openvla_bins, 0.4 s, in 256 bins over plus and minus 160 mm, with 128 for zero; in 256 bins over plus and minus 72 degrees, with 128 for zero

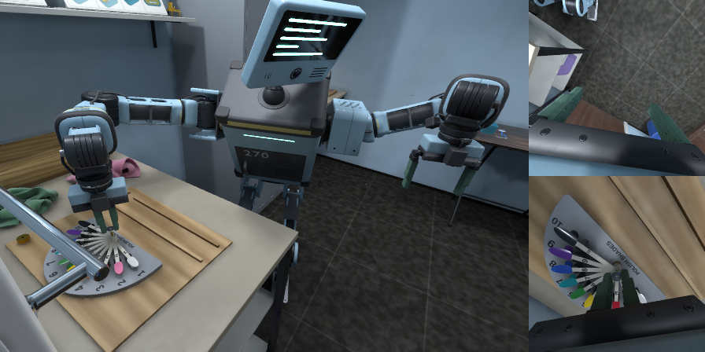R -387 125 664, -6 86 50, 88 -19 43, 16. L 409 25 647, -7 86 50, 98 15 -12, 110. Base. Camera 548, 7 -86 -50

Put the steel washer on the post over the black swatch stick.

128 129 128 128 128 128 0 128 128 128 128 128 128 255 128 128 128
